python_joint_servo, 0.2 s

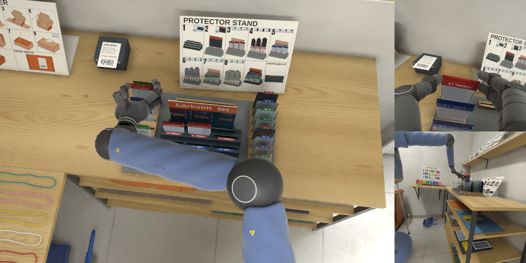R joints 110 0 -124 79 -63 -40 -95, 1073 70 1046, 89 -20 -42, -16 -98 13, 79, tips 0 -52 177, 15 48 178, -15 52 179. Torso joints 644. Base. Camera 447 -66 2200, 36 -3 -93, -10 -100 0
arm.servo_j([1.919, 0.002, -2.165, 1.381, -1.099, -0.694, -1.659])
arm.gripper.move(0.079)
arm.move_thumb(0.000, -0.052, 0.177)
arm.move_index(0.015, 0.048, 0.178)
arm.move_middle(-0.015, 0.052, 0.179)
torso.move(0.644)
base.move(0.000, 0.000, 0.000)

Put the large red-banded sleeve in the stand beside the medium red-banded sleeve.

arm.servo_j([1.974, 0.038, -2.139, 1.417, -1.121, -0.663, -1.673])
arm.gripper.move(0.064)
arm.move_thumb(0.000, -0.049, 0.177)
arm.move_middle(-0.015, 0.048, 0.178)
